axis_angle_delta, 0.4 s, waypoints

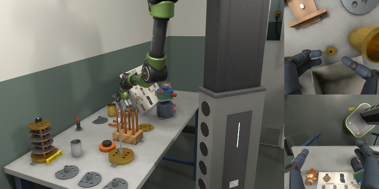R 436 -315 253, 0 0 -100, -77 64 0, 120, tips 0 -69 145, 12 68 147, -12 68 146. L 558 288 42, 0 0 -100, 94 35 0, 44, tips 0 31 129, 12 -30 130, -12 -30 131. Base. Camera -955 685 646, 90 -31 -30, -34 -94 -3

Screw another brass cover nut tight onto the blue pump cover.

right position: 0.0 0.0 0.0; gripper: 12.0; thumb: 0.0 0.0 0.0; index: 0.0 0.0 0.0
left position: 0.0 0.0 -4.2; rotation: -0.01 0.17 -0.99 0.4; gripper: 4.4; thumb: 0.0 0.0 -0.1; index: 0.0 0.0 0.0; middle: 0.0 0.0 0.0
base: 0.0 0.0 0.0
